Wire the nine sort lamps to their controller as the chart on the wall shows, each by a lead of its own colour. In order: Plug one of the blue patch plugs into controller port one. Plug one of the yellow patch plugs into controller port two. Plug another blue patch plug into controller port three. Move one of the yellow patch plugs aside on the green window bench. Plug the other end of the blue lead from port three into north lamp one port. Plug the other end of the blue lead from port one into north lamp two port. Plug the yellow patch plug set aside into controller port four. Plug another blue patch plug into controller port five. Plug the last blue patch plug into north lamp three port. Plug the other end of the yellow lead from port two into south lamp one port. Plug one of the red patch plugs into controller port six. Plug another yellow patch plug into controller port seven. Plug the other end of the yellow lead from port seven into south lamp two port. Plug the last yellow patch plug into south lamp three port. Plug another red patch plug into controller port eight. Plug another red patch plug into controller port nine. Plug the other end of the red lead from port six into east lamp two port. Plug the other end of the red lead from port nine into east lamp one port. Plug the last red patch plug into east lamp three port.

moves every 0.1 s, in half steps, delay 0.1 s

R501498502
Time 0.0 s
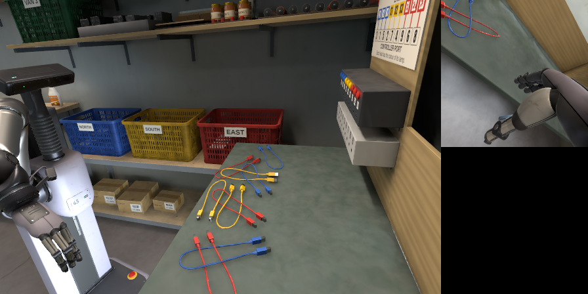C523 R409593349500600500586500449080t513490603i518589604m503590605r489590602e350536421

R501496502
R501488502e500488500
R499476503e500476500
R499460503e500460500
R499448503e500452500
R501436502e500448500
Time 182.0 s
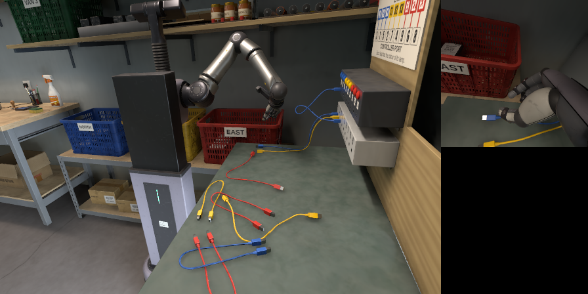C523 R547591541453585525558508581010t513523604i513556606m506536562r492534555e520503550

R485518509508448467500e506500490
R487516510508454470500e505498488
R488512507506462475500e503500489
R492508507507470480500e502500492
R494506506505478485500
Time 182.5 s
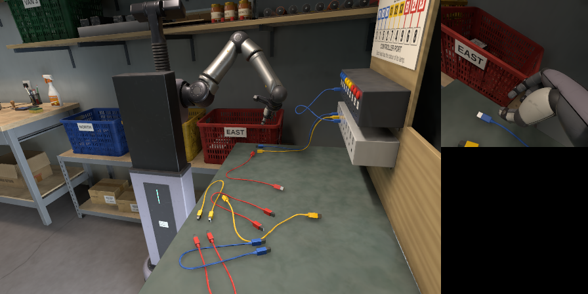C523 R545594542466593516529494595010t513523604i513556606m506536562r492534555e520503548

R496502505504486491500
R497500502
hold
hold
hold
R500508500
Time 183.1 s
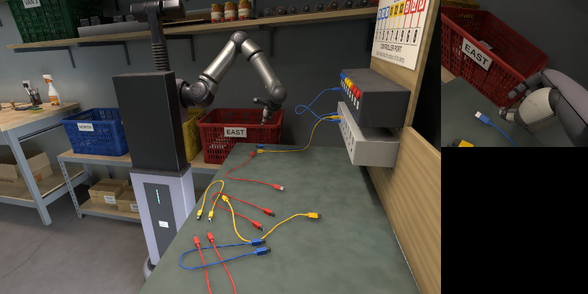C523 R545595542468594516523491597010t513523604i513556606m506536562r492534555e520503547

R502520499
R506542499
R510558497
R512570497
R513572495
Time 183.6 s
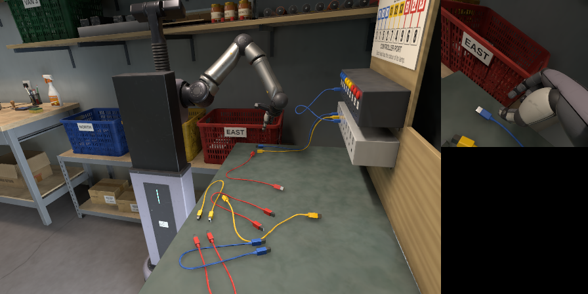C523 R547604542468593516523491597010t513523604i513556606m506536562r492534555e526508544

R510558497e535540484
R506542499
R502522499
hold
hold
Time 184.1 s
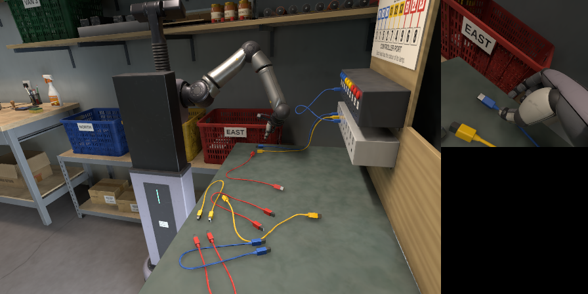C523 R548613541468593516523491597010t513523604i513556606m506536562r492534555e531514541

hold
R498506504500500504500t500496500i500503499
R498514508502500511500
R498528513506498522500i500503500
R497540518509496532500
R496550521512496537500
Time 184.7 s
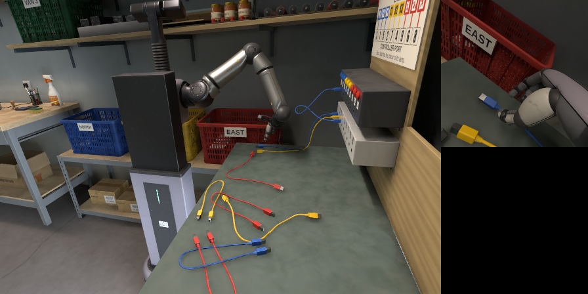C523 R548615543461590517523491597016t513520604i513559605m506537562r492534555e534519539

R494554522511496535500
R491550519509498527500
R486542515506498518500
R487530510
R490520506
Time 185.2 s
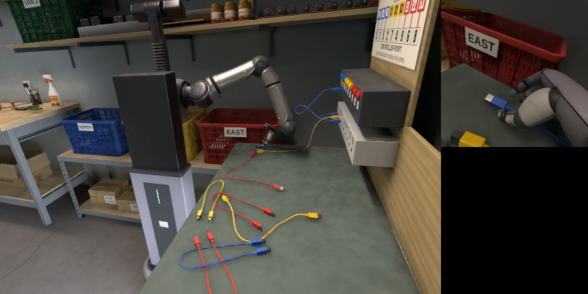C523 R546625546443579522523489597016t513519604i513560606m506536562r492534555e540529534

R493510504
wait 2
R498502501
Rt498499501
hold
Rt498507501i500494500
R497504502t498507500
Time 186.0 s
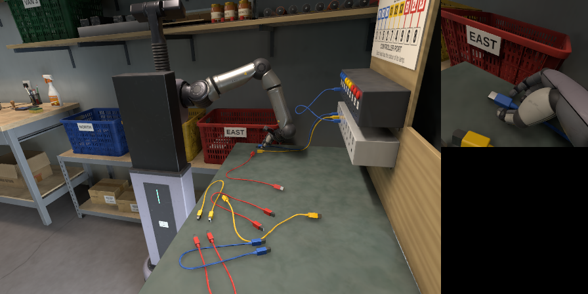C523 R545627547442578522523489597015t514520605i513560606m506536562r492534555e540531533

R497504502t498505500i500494500
Rt497506500i500494500
Rt497504499i500496499
Rt498514496i502487496m500500499r500500498
Rt500523490i504478490m500500497
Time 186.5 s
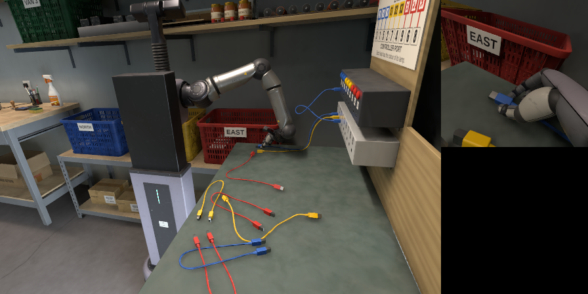C523 R545627547442578522523490597005t516527605i513552606m506537562r492534555e541532533

Rt500526488i505475488r500500497
Rt500526488i505474487m500500497
Rm500500497r500500498
R498498501r500500498
R498496501t500524489i505475488m500500497r500500498
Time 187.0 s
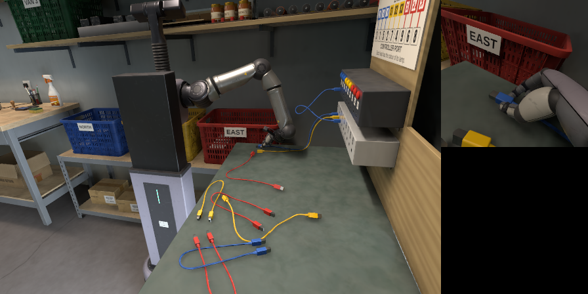C523 R545628547442578522523489597001t516530604i513551605m506537558r492534552e541532533

R498482501t499521491i504478490r500500498
R498458501t498513496i502486495m500500497r500500498
R498442501t498509497i502490497r500500498
R498438501m500500498r500501498
R498452501t500509497m500501498
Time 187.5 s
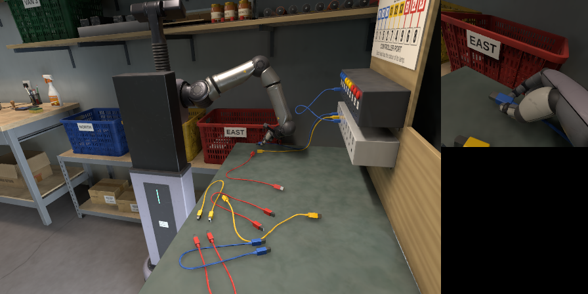C523 R545621547442579522523489597003t514529604i513551605m506537554r492534549e538526536

Rr500501499
Rr500501499
hold
R498498501t501510497i501489496
hold
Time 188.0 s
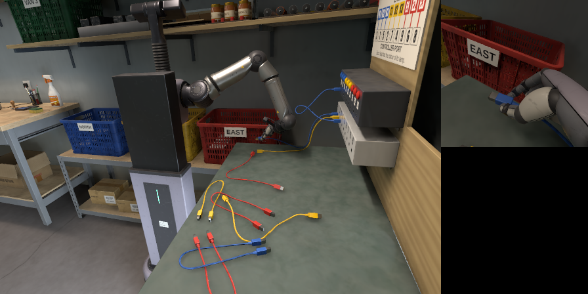C523 R545617547442579522523489597003t514529604i514552606m506538553r492536547e537523537

hold
Rt501511496i502489496
Rt501512496i502488496
R498498501500502500500
R499496498499506503500
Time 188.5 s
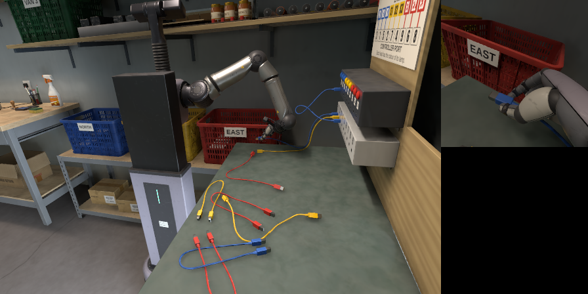C523 R545617547442578522523489597003t515529604i513551605m506538553r492536547e537523537

R500494496500510507500
R503488489501520513500
R506482483500530519500
R506474475499542526500e501502495
R506470471496548533500
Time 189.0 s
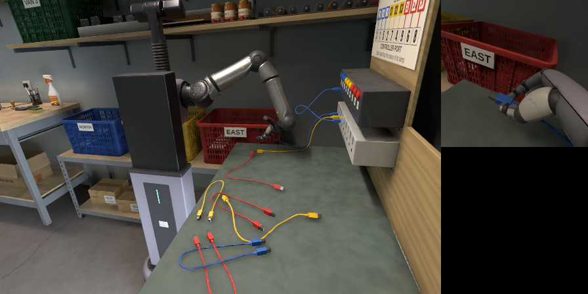C523 R545615546440575528533491594003t515529604i513551605m506538553r492536547e537523536

R508468470495552535500
R509466469493554535500
R509466469491556536500
R507466468488556535500
R507464468485556534500
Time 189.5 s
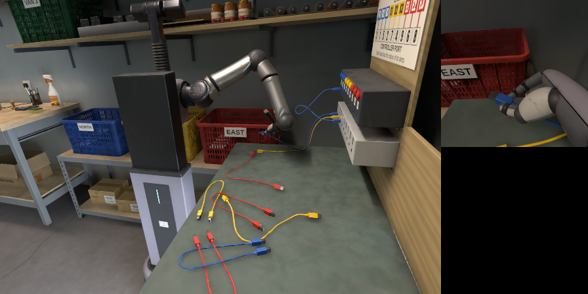C523 R548607539438560551569509572003t515529604i513551605m506538553r492536547e536521536

R507462468484554532500
R507462468482554532500
R507462468479554531500
R506460466476554530500
R506458466474554527500
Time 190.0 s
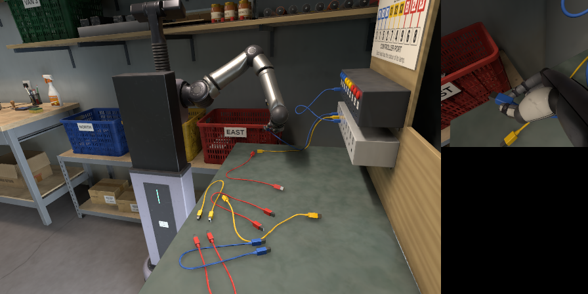C523 R550600533449554567586535537003t515529604i513551605m506538553r492536547e533516542

R507456468473554525500e475482559
R508454470469554523500
R511450475468554521500
R511446479466554518500
R511442487466554513500t501512496
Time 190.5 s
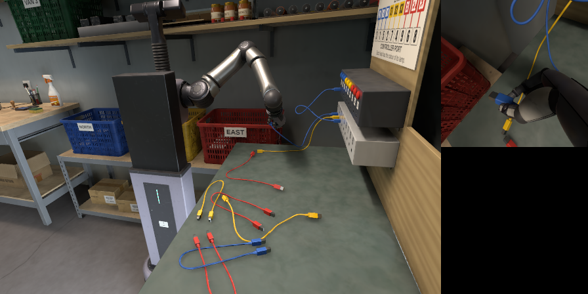C523 R552590526467561572584554493003t515529604i513551605m506538553r492536547e526512556

R511438491464554510500t501513495i502486495
R511436498464554505500t501512496i502487496e442518602
R512434500463554501500t501513495i502486495e440532603
R513434502463554496500t501512496i502487495
R514434504464554491500
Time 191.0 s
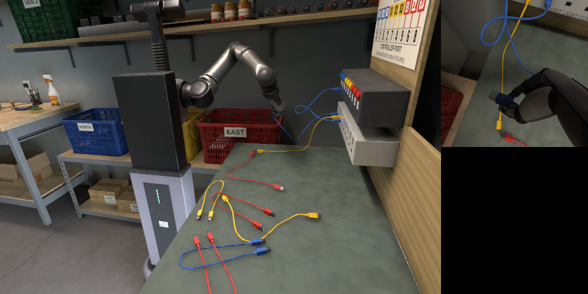C523 R556578524491578562569550447003t516529604i513551605m506538553r492536547e513516576

R514434504466554485500
R511434503468554482500i502487496e444566575
R511434503471554478500
R511436503473554474500
R512438505475554470500
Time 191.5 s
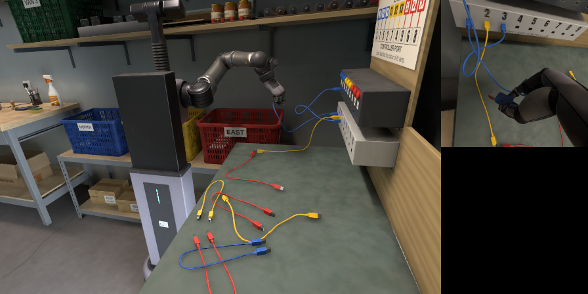C523 R560564524521590539545526415003t516529604i513551605m506538553r492536547e501529592

R511440503481554467500e472578535
R511440503484554465500t500511497
R513442502488554463500
R522448498491550466500
R534456494493542469500
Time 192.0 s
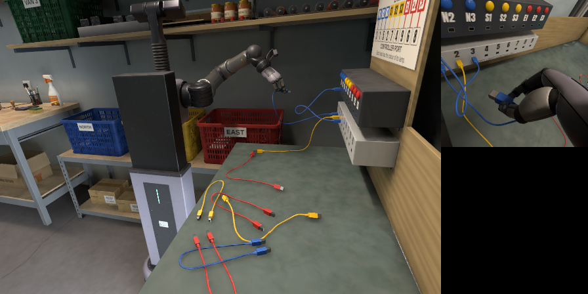C523 R564552523553584512512507401003t516529604i513551605m506538553r492536547e497544598

R554468485497532476500t500510497i502489496e542536489
R573480478499522482500t500512496i502487495e557518478
R594494470498514489500t500513495i503486494e569506468
R607502465t500515495i503484494e577492457
R609510464t500519493i503481492e576490452
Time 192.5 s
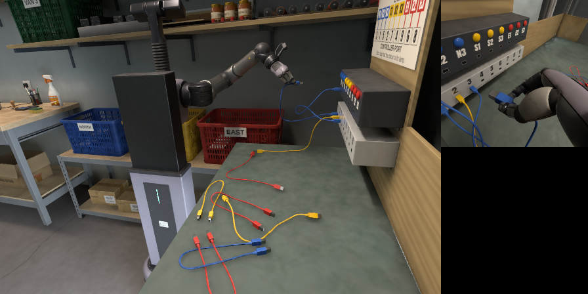C523 R577546520565576499493504400003t516529604i513551605m506538553r492536547e505548595

R605516466t501524490i504476489e571494451
R594524470t501525488i505474487e560502455
R583532476t501524489i505475488e552506458
R567536484e541510464
R552536490t501522490i505476489
